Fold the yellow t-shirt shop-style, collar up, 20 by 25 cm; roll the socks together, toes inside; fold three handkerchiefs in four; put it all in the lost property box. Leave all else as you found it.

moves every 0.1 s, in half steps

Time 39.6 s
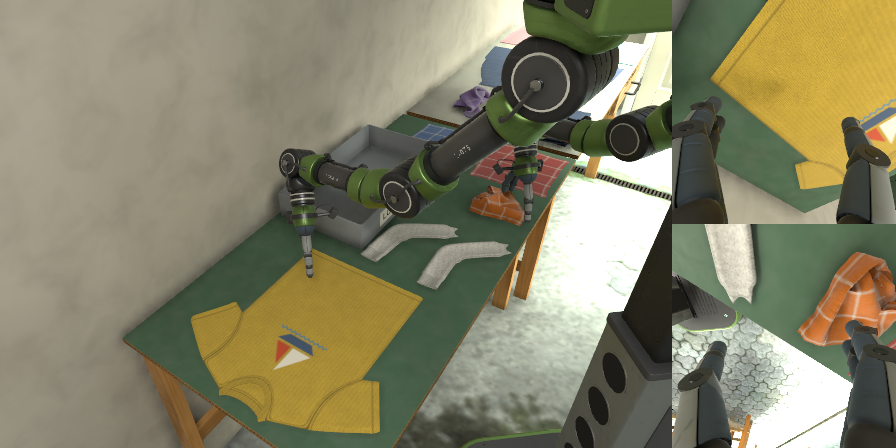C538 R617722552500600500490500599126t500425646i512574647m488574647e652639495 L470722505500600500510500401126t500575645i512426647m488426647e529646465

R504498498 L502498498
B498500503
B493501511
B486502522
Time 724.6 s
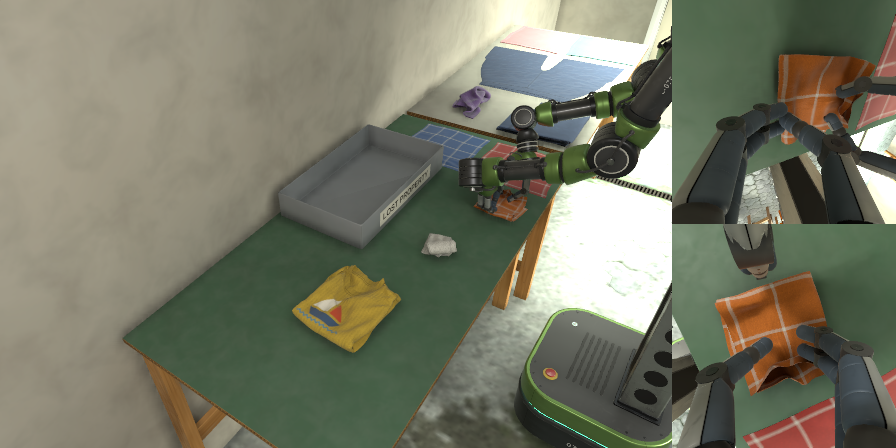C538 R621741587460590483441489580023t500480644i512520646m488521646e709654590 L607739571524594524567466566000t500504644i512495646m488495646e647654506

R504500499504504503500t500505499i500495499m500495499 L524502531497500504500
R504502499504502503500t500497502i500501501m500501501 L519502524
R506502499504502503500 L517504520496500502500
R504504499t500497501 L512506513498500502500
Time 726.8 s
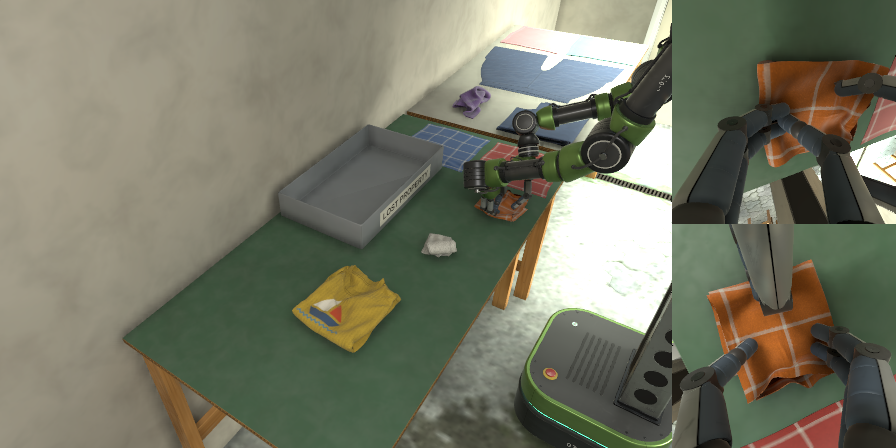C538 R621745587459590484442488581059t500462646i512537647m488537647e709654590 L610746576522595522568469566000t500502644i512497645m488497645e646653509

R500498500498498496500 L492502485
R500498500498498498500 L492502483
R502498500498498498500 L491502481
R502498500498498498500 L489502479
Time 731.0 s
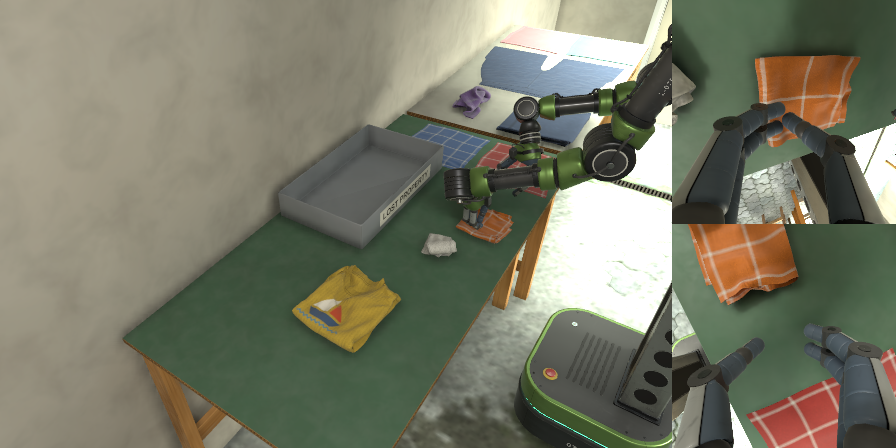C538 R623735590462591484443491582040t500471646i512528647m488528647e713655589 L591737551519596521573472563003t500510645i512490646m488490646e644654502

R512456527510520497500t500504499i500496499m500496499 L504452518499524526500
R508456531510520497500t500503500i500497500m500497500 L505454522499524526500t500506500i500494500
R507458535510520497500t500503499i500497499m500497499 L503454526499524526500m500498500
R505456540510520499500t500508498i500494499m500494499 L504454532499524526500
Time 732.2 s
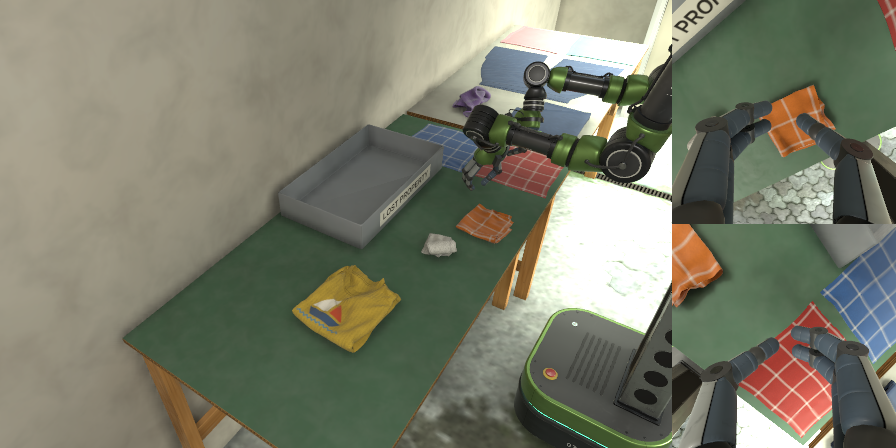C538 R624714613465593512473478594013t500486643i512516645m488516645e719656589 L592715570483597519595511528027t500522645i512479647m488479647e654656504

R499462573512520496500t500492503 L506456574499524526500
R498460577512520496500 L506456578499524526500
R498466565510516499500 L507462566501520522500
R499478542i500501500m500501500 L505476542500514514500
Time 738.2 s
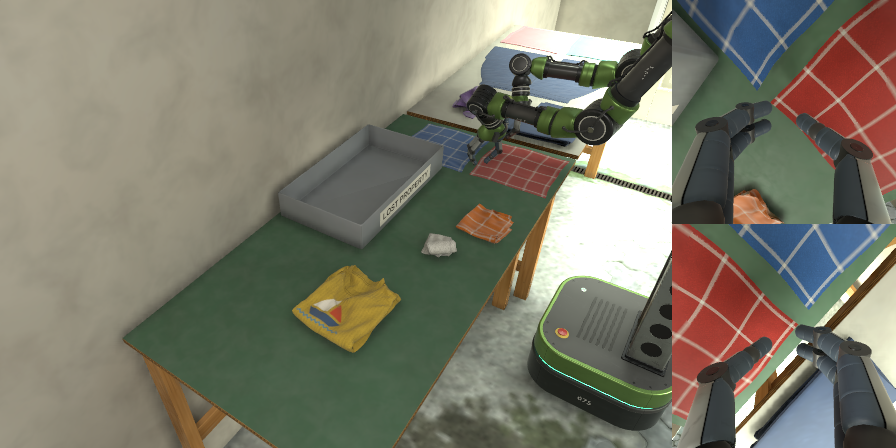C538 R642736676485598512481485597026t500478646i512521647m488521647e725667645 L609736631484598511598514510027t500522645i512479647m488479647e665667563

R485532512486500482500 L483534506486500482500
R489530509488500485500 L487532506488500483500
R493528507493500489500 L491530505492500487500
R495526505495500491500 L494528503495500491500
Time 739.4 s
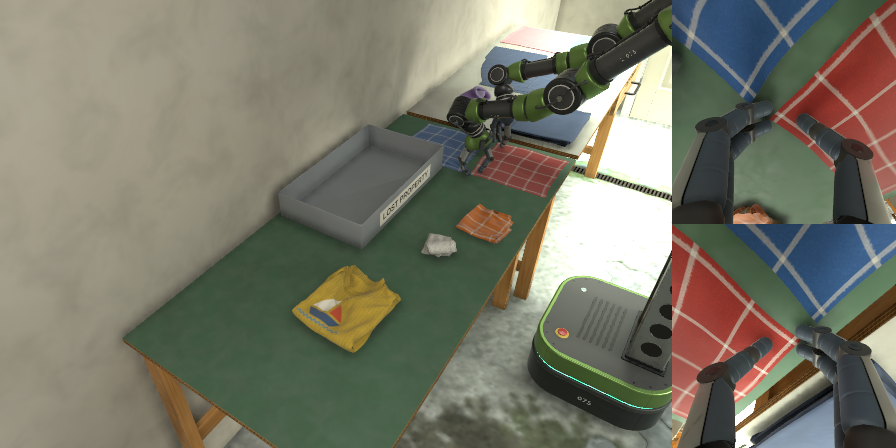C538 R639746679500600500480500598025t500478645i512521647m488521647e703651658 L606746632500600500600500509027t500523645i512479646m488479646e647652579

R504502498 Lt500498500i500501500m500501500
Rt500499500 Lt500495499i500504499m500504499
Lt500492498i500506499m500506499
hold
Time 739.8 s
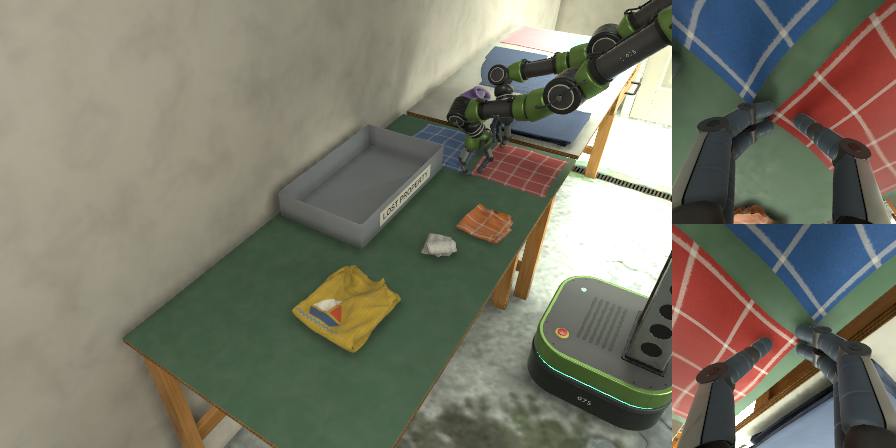C538 R639746679500600500480500598025t500478645i512521647m488521647e703651658 L606747632500600500600500510019t500518644i512482646m488483646e646652579

Rt500504500i500495500m500495500 Lt500491497i500507498m500507498
Lt500491497i500508498m500508498
Ri500495500m500495500 Li500507498m500507498
Rt500504500i500494500m500494500 L506500497t500495499i500506499m500505499
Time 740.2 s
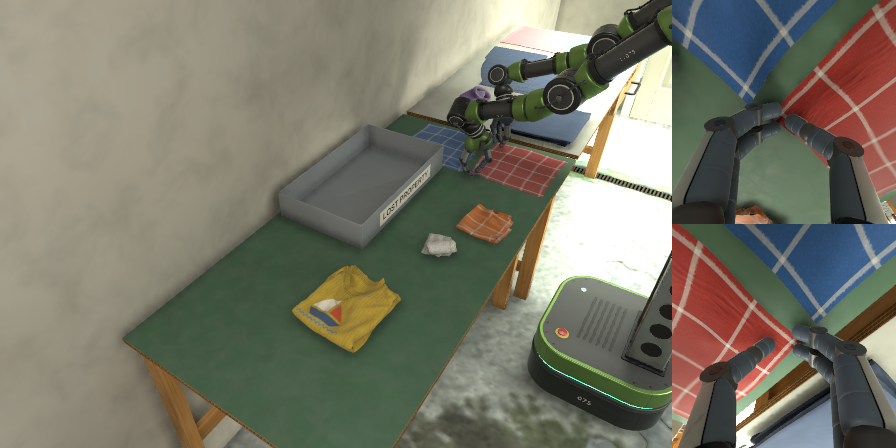C538 R639746679500600500480500598018t500482645i512517647m488516647e703651657 L606747632500600500600500510002t500509641i512490644m488490644e646652579

Rt500504501i500495500m500495500 Lt500496499m500504499
Ri500495500m500495500 Li500503500m500503500
Rt500504500i500494500m500494500 Lt500497500i500503500m500503500
Rt500505500i500494500m500494500 Li500503500m500503500
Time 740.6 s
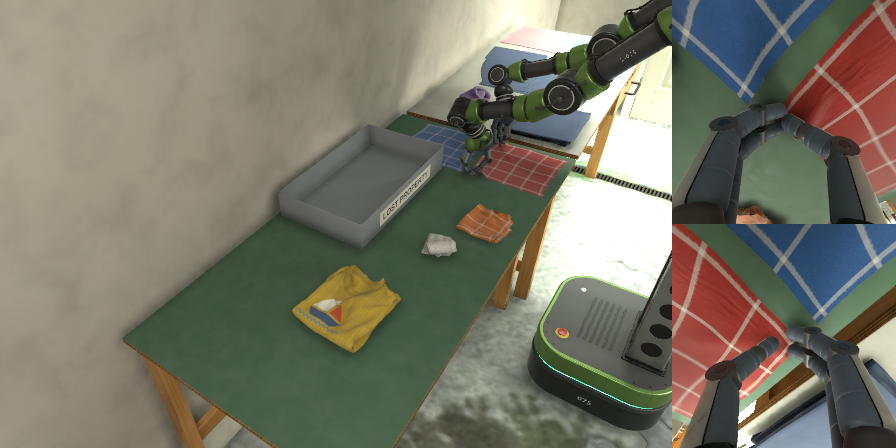C538 R639746678500600500480500598007t500486645i512511647m488510647e703651657 L607747632500600500600500509000t500506641i512494643m488494643e647652578

Rt500505500i500494500m500494500 Lt500498500i500503500
R504502498t500505500i500494500m500494500 Lt500497500i500503500m500503500
Rt500505500i500494500m500494500 Lt500497499i500503499m500503499
Rt500505500i500494499m500494499 Lt500497499i500503499m500504499
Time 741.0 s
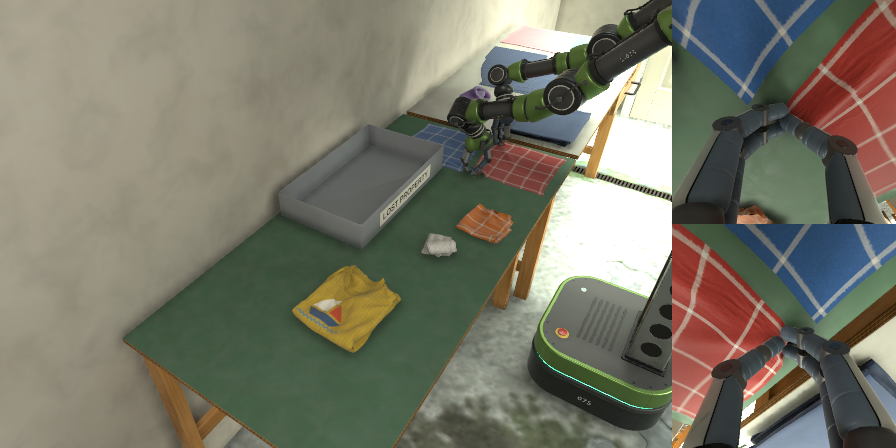C538 R639746679500600500480500598000t500492646i512504647m488504647e703651657 L607747632500600500600500510000t500504641i512495644m488495644e647652578

Rt500505500 Lt500496499i500504499
Rt500503500i500496499
Rt500505498i500494498m500494498
Rt500510495i500490496m500490496 Li500504499m500504499
Rt500514493i500487494m500486494 Lt500496499
Ri500488494m500487494 Lt500495498
Li500505498m500505498
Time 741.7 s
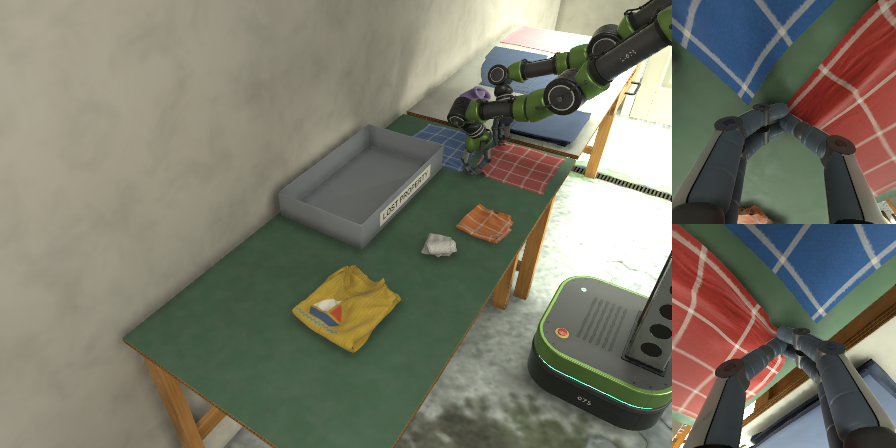C538 R639746679500600501480499598000t500495645i512501646m488503647e703651657 L607747632500600500600500509000t500504642i512496644m488496644e647652578

R505502493t500512494 L506500499
R507502489 L510500499
R506502487 L512498498
R506502487 L512498498
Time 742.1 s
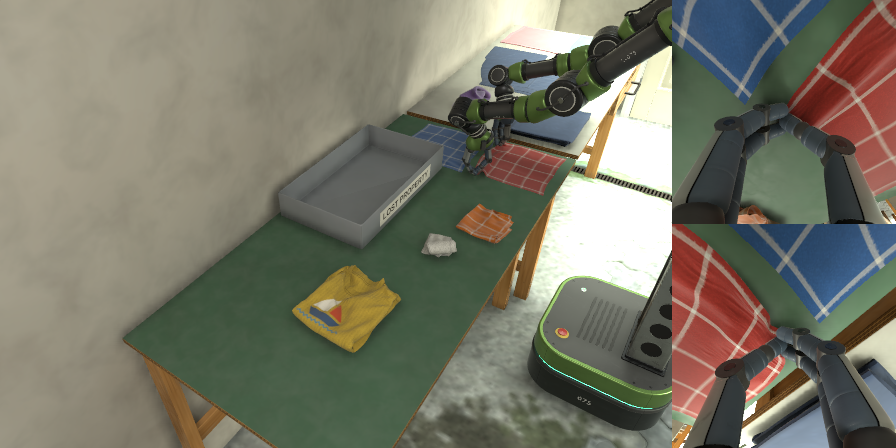C538 R639746678500600501480499598000t500495645i512501646m488503647e704652657 L608747632500600500600500509000t500504642i512496644m488496644e648653578

R506502487 L512498498
R506502487 L510500501
R506502487 L510500501
R507502489 L510500499
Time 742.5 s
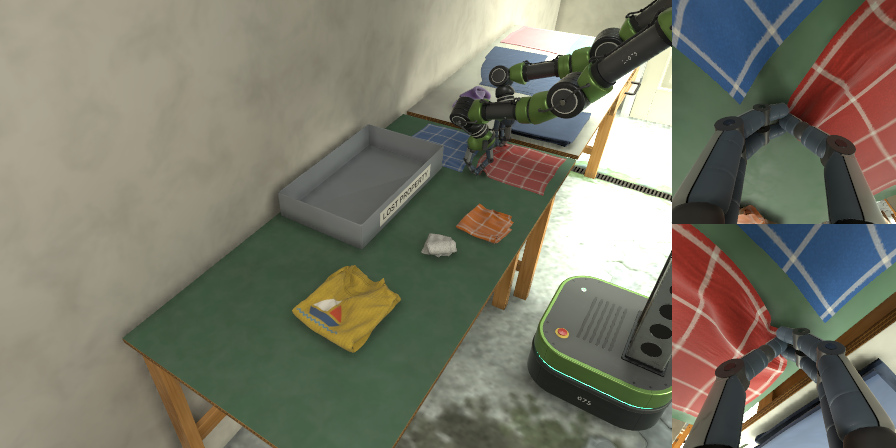C538 R640746676500600501480499598000t500495645i512501646m488503647e705653655 L609747632500600500600500510000t500504642i512496644m488496644e649654577

L510498499
R505502493
hold
hold
hold
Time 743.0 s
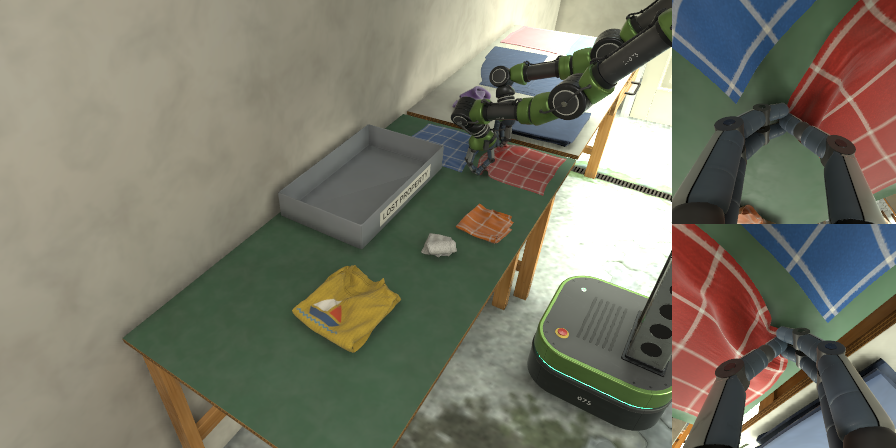C538 R640746676500600501480499598000t500495645i512501646m488503647e706654655 L610747632500600500600500510000t500504642i512496644m488496644e650655577

R509490495503500506500 L506488497503502506500
R513480492505498509500 L509474493505502509500
R515468490510496513500 L513464490510504513500
R515460490510496515500 L515458488510504515500
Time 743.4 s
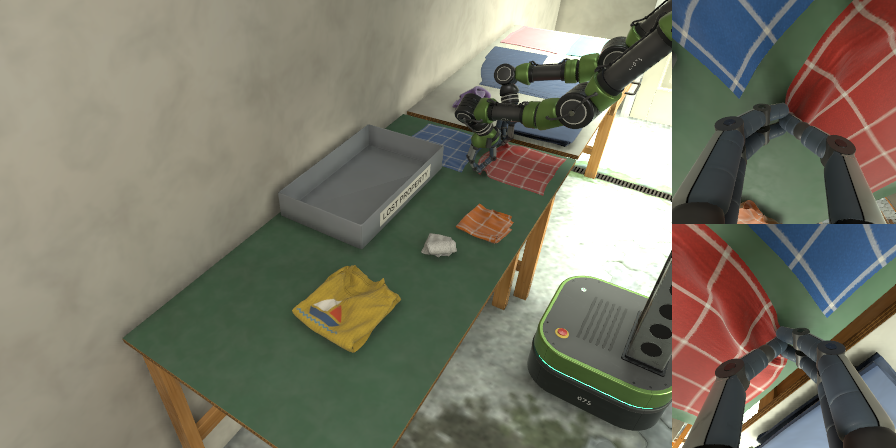C538 R641743675495600504479495598000t500495645i512500646m488503647e712659651 L611743632495600503600504508000t500504642i512496644m488496644e655660573

R515460488512496515500 L515458490512504517500t500495498
R515462490510496515500 L513462490510504515500t500504504i500498503m500498503
R509474493 L509474493t500502504i500500503m500500503
R505484495505498505500 L505486495503502506500t500501503i500501502m500501502
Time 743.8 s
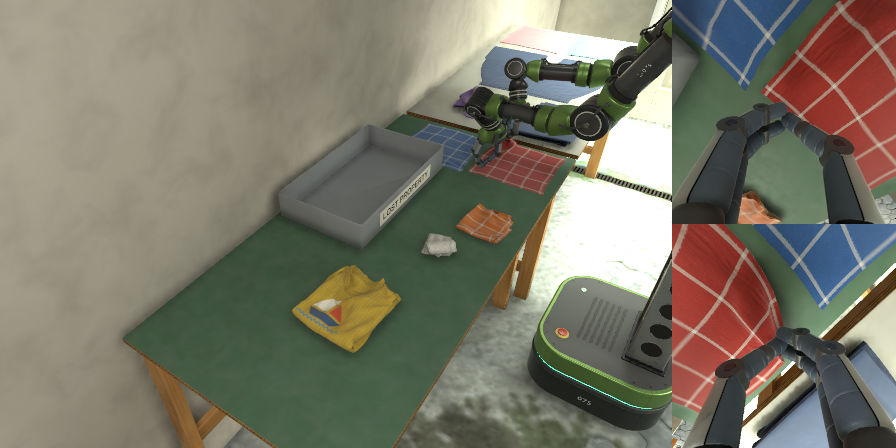C538 R643738673488599509478489597000t500495645i512500646m488503647e721665646 L612738631488599509599511507000t500506645i512495646m488495646e663666566

R502494498 Lt500497501i500505500m500505500
Lt500498499i500502499m500502499
Lt500499499i500501499m500501499
Lt500500499i500500499m500500499
Lt500498499i500501499m500501499
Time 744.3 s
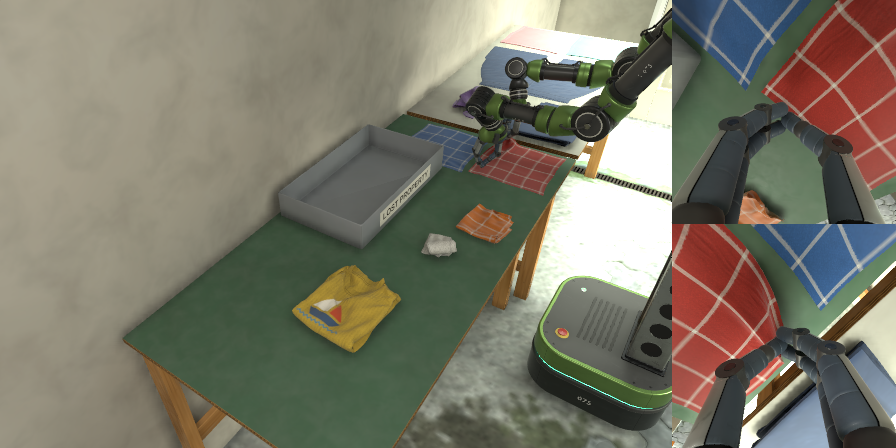C538 R643737673488599510477488597000t500495645i512500646m488503647e722666645 L612738631487599509599512506000t500506645i512496647m488496647e664666565

Lt500497499i500502499m500502499
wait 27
L502498500
L499498506500500498500t500501500i500499500m500499500
L496500513498498496500t500508500i500492500m500492500
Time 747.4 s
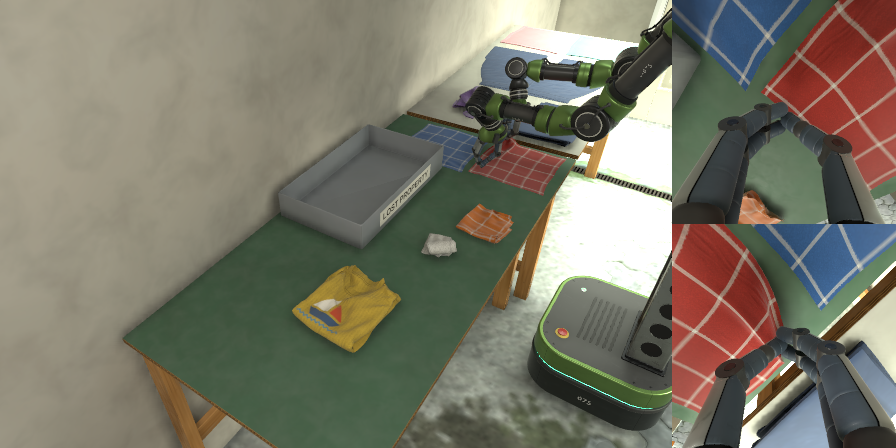C538 R643737673488599510477488597000t500495645i512500646m488503647e722665645 L612738631488599509599512506000t500505645i512496647m488496647e663666565

L492502517497498494500t500516500i500484500m500484500
L492504519495498495500t500517500i500483500m500483500
L494506517497498494500
L496506517497498494500
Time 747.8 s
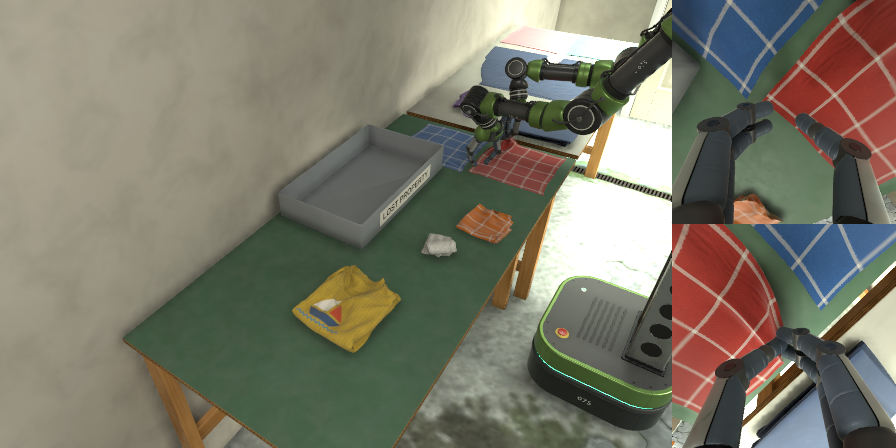C538 R643738673488599510477488597000t500495645i512500646m488503647e722665645 L611738634491599506599509507025t500521645i512480647m488480647e659663570

L496508513497496494500
L497510510495496495500
L497510508495496495500
L499512504495498495500
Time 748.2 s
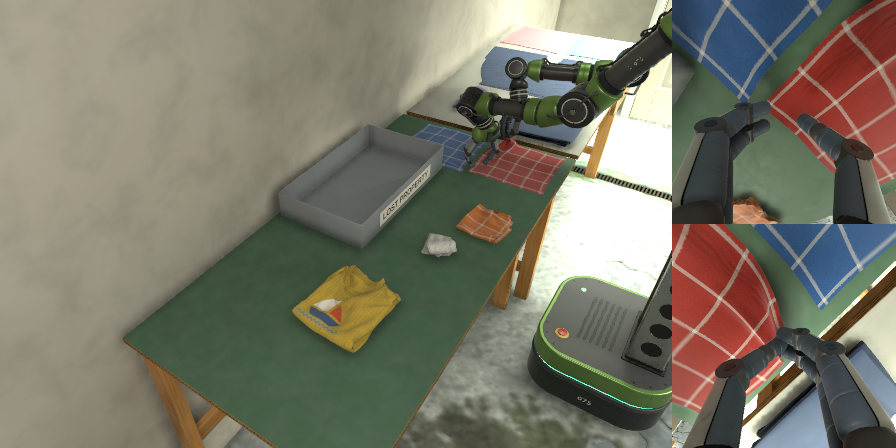C538 R643737673488599510477488597000t500495645i512500646m488503647e722666645 L610740636494600504599505509029t500524645i512477647m488477647e656660573

L499512504497498494500
L500514500497498494500
L500516500497498494500
L502520498497498494500
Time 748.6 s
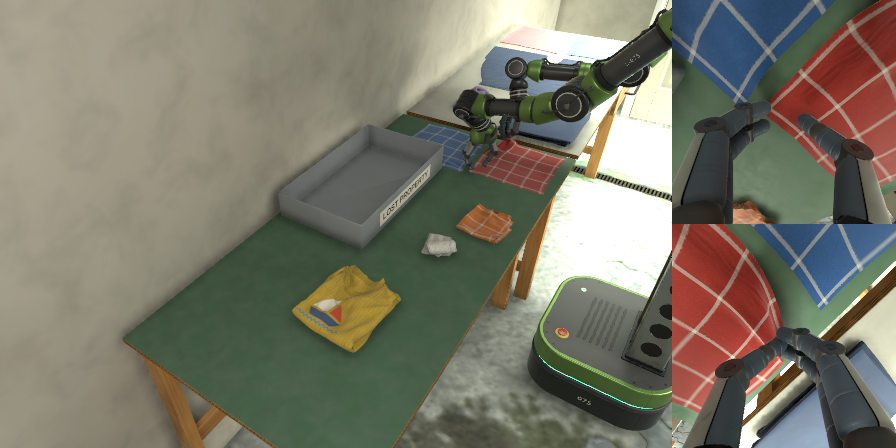C538 R643738673488599510477488597000t500495645i512500646m488503647e722666645 L610743636497600502599503510029t500524645i512477647m488477647e652657576

L500522500498498496500
L502522498498498496500
hold
L504506498498500498500
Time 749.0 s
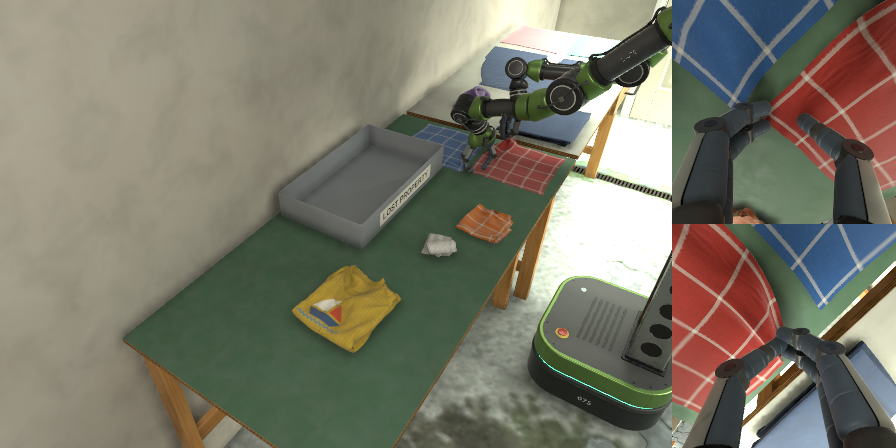C538 R643737673488599510477488597000t500495645i512500646m488503647e722666645 L610746636500600500599500511029t500523645i512477647m488478646e649653579

hold
L504502498
hold
hold
L504502498499500506500
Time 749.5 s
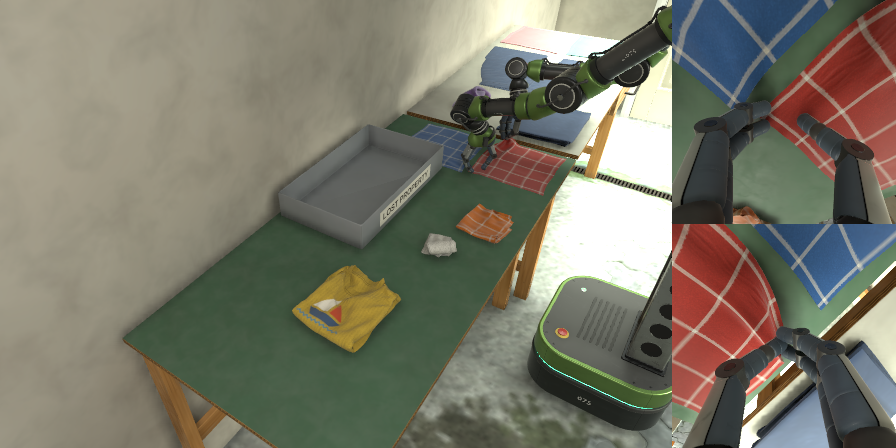C538 R643738673488599510477488597000t500495645i512500646m488503647e722665645 L610746636500600500599500511029t500523645i512477647m488477646e648652580

L504502498499500510500t500501501
L506502497499500510500
hold
hold
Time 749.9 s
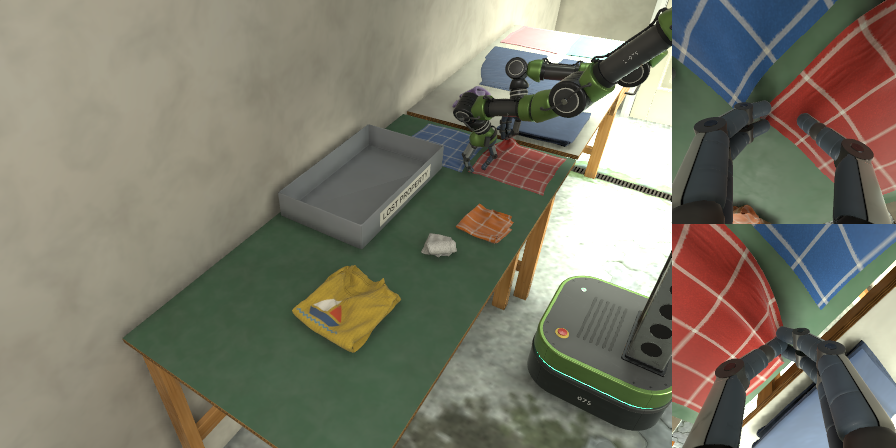C538 R643737673488599510477488597000t500495645i512500646m488503647e722665645 L610746636496600500599504511029t500523645i512477647m488477647e651655579

hold
hold
Lt500496500i500505500m500505500
hold
L504504498t500495500i500505500m500505500
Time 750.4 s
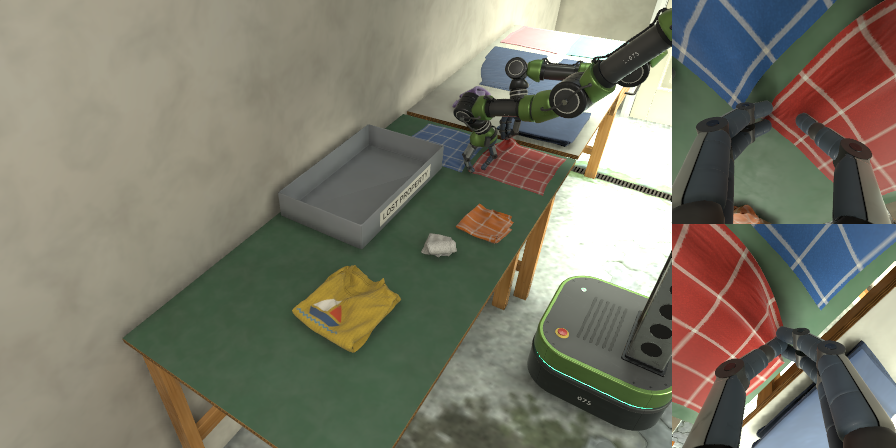C538 R643737673488599510477488597000t500495645i512500646m488503647e721665646 L610746636496600500599504511024t500521645i512480647m488480647e651655578

Lt500496500i500505500m500505500
Lt500496500i500505500m500505500
Lt500496501i500505500m500505500
Li500505500m500505500
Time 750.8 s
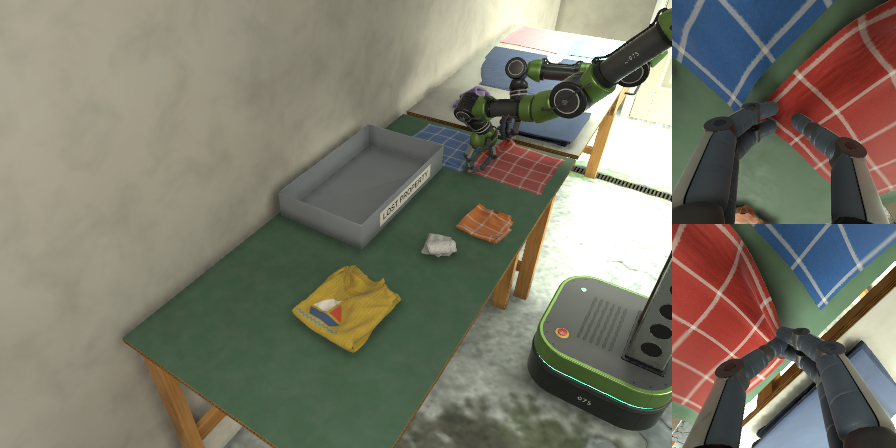C538 R643737673488599510477488597000t500495645i512500646m488503647e721665645 L610746636495600499599505511015t500516645i512485647m488485647e651655578

Lt500497501i500505500m500505500
Lt500496500i500505500m500505500
Lt500496500i500505500m500505500
Lt500496500i500505500m500505500
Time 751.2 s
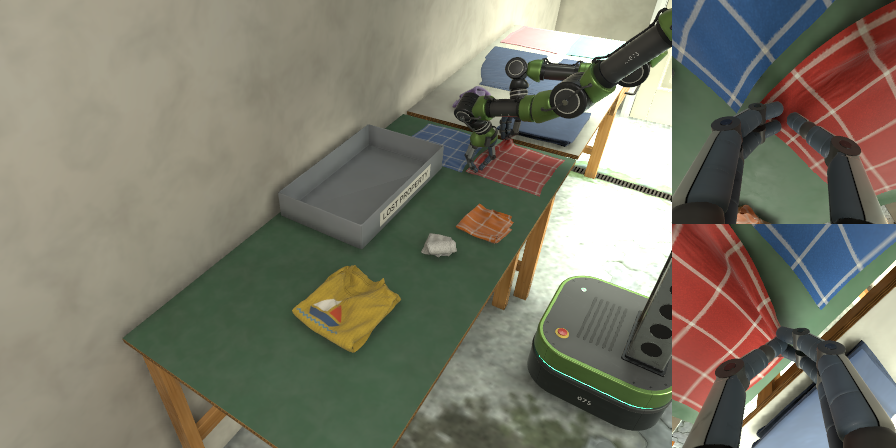C538 R643737673488599510477488597000t500495645i512500646m488503647e721665645 L610746636495600499599505511003t500511645i512491647m488491647e652655578

Lt500496501i500505500m500505500
Li500505500m500505500
Lt500496501i500505500m500505500
Lt500496500i500505500m500505500
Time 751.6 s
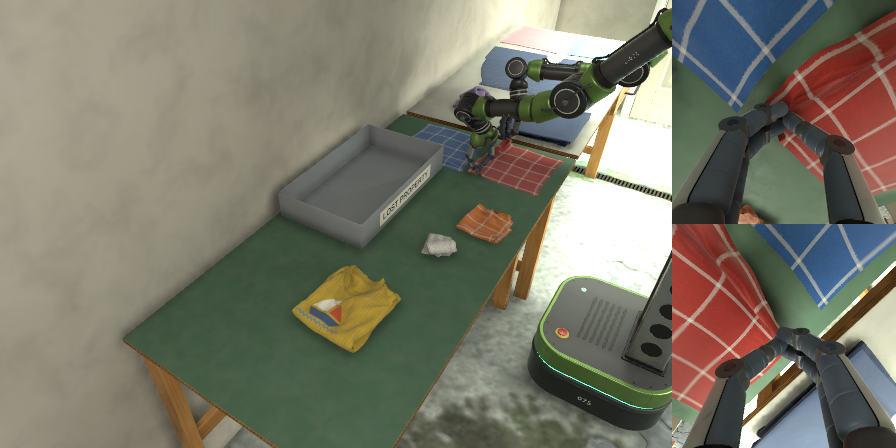C538 R643737673488599510477488597000t500495645i512500646m488503647e721665645 L610746636495600499599505511000t500507646i512496647m488496647e652655578

Lt500495500
Lt500497499i500504499m500503499
Lt500491496i500508496m500508496
Lt500487493i500512494m500512494
Lt500486493i500512494m500512494
hold
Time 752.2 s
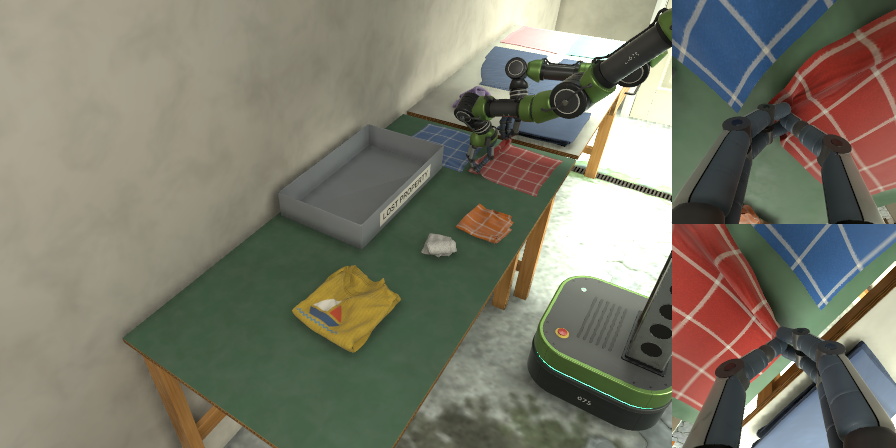C538 R643738673488599510477488597000t500495645i512500646m488503647e721665645 L610746636495600499599505511000t500504645i512499647m488498647e652655578

L508502497
L510502499
L512502498
L512502498
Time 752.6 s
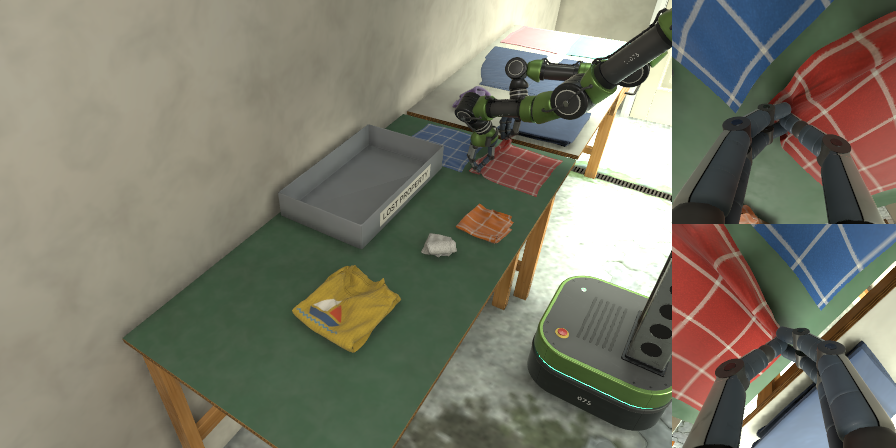C538 R643737673488599510477488597000t500495645i512500646m488503647e722666645 L611746637495600500599505511000t500504645i512499647m488499647e652656578

L514504498
L514504498
L514504498
L514504498
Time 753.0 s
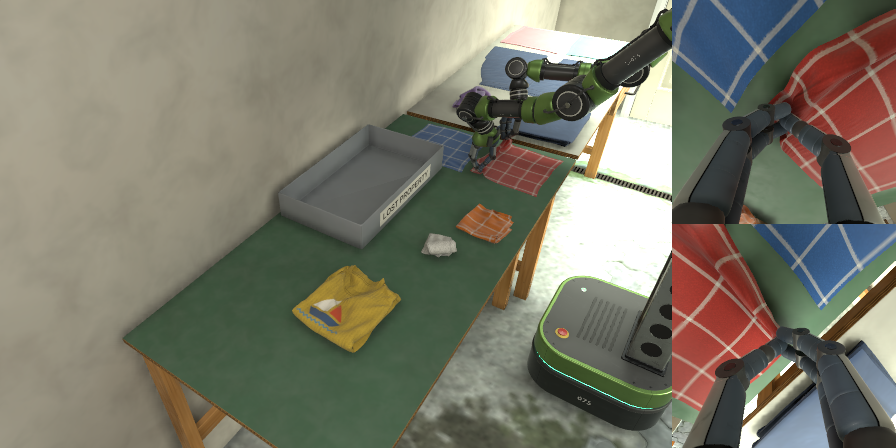C538 R643737673488599510477488597000t500495645i512500646m488503647e722665645 L612746637495600500599505511000t500504645i512499647m488499647e653657577

L514504498
hold
hold
hold
hold
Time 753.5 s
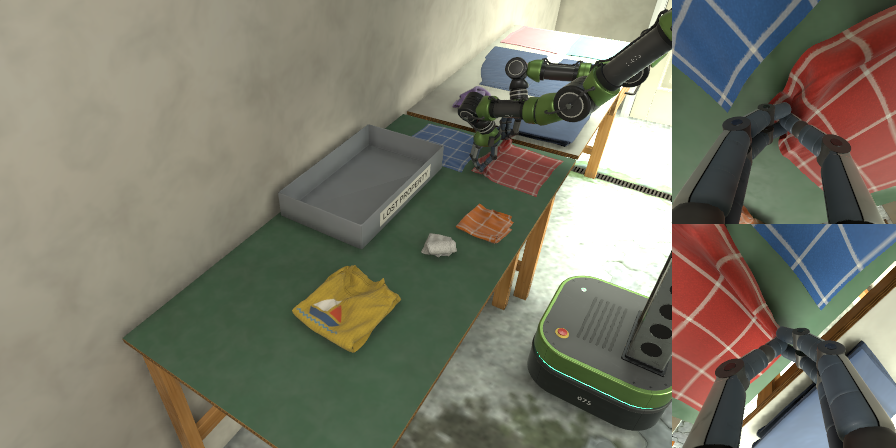C538 R643737673488599510477488597000t500495645i512500646m488503647e722665645 L613746637495600500599505511000t500504645i512499647m488499647e654657577

L507492495502502504500
L509480493507504505500
L511466491509506509500
L511458491511506509500
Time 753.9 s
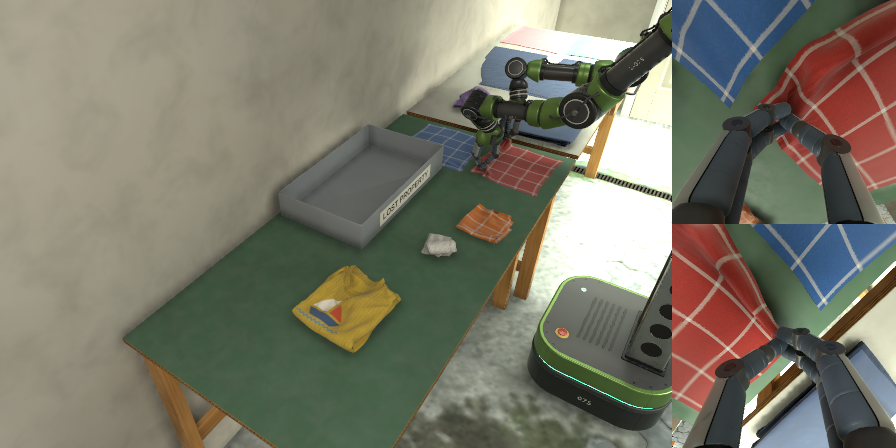C538 R643738673488599510477488597000t500495645i512500646m488503647e722666645 L614743636492600503599508509000t500504645i512499647m488499647e658661573

L511458489511506509500i500511495
L509462491511506509500
L505472493
hold
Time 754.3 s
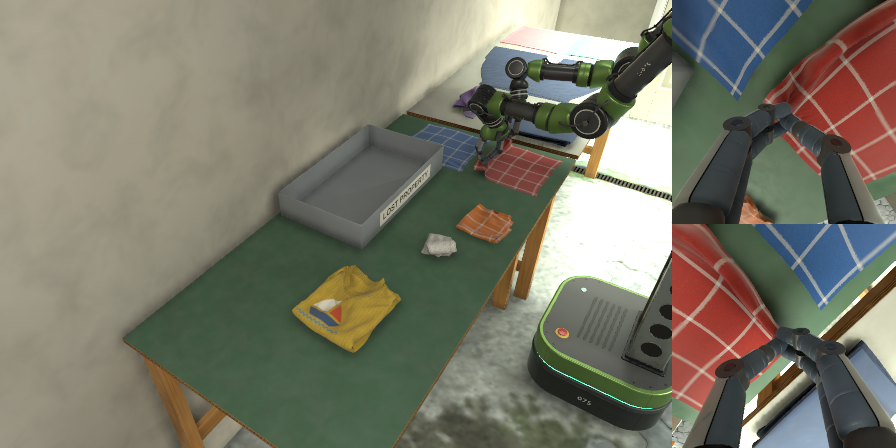C538 R643737673488599510477488597000t500495645i512500646m488503647e722666645 L615738635488599509599512507000t500504645i512499647m488499647e663665568

hold
hold
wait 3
Lt500501501i500497500m500497500
Lt500502500
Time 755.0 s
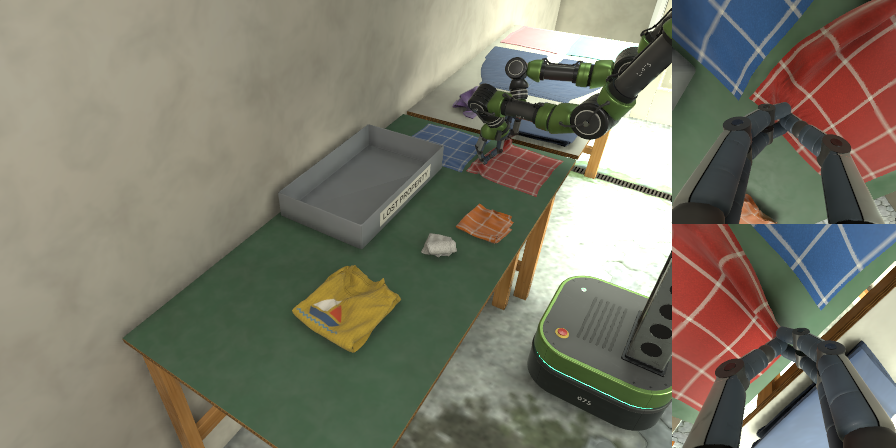C538 R643737673488599510477488597000t500495645i512500646m488503647e722666645 L615737635488599509599512507000t500504645i512498647m488498647e664665567

Li500497500m500497500
hold
Lt500498499i500501499m500501499
Lt500497499i500502499m500503499
hold
Li500502499
Lm500502499
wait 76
L494500501t500501500i500499500m500499500
L488502504498498496500t500509501i500491501m500491501
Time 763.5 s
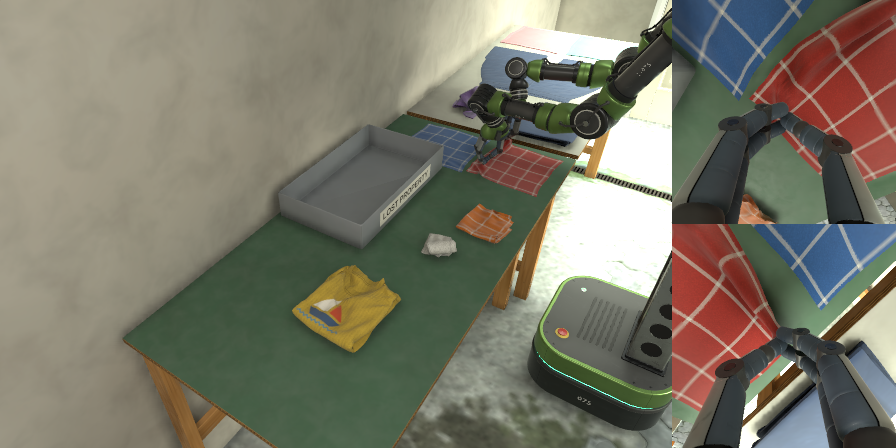C538 R643737673488599510477488597000t500495645i512500646m488503647e722665645 L615737635488599509599512507000t500505645i512496647m488496646e664665567

L481502507497498494500t500516501i500484500m500484500
L481504509495498495500t500517501i500483500m500483500
L481506509497498494500t500512500
L485508506495498495500
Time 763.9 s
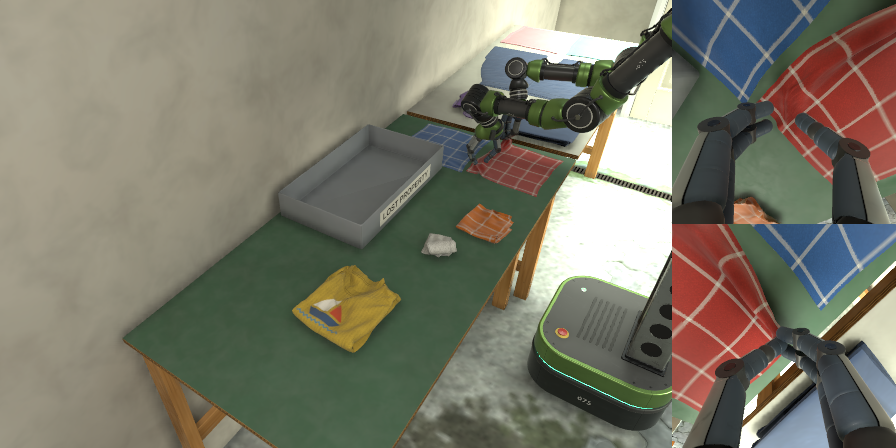C538 R643738673488599510477488597000t500495645i512500646m488503647e722665645 L611739637491599507599509508026t500522646i512479647m488479647e659662571

L486510504495498495500
L490510503495498495500
L492510503497498494500
L496510502497498494500
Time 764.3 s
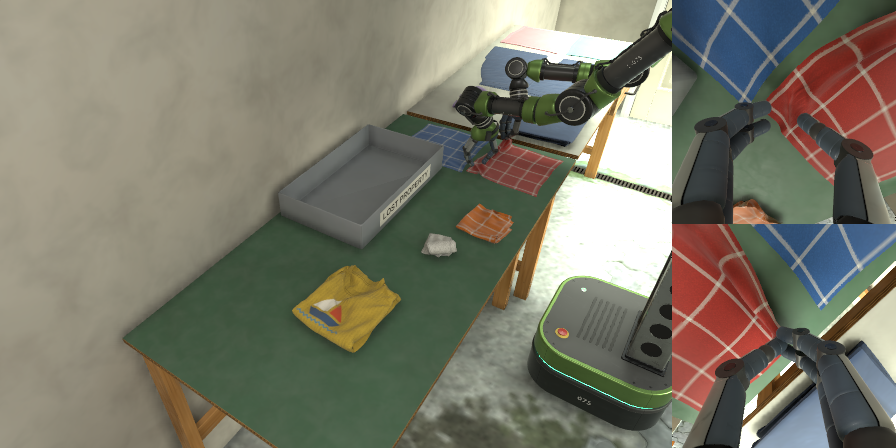C538 R643737673488599510477488597000t500495645i512500646m488503647e722666645 L609741637494600504599505509029t500524646i512478647m488478647e655659575

L498512500497498494500
L500514498495498495500
L500518498495498495500
L500520500497496494500
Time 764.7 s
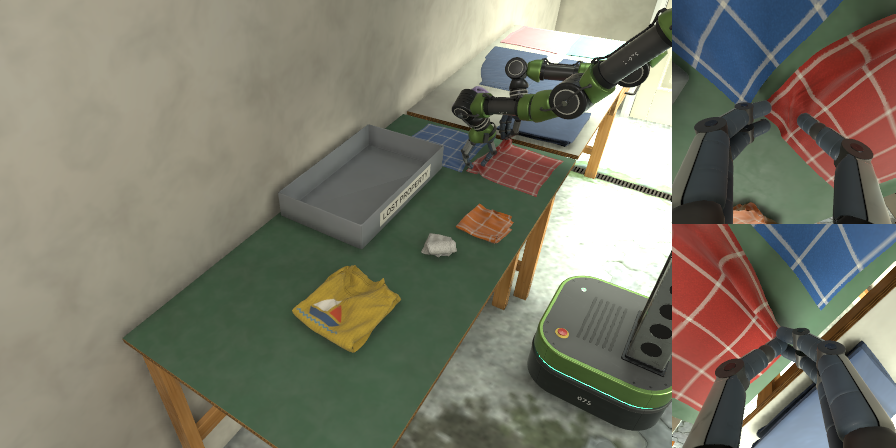C538 R643737673488599510477488597000t500495645i512500646m488503647e722666645 L609743637497600502599502510029t500524646i512478647m488478647e651655578

L500522500497498494500
L502522500498498496500
L502514498
hold
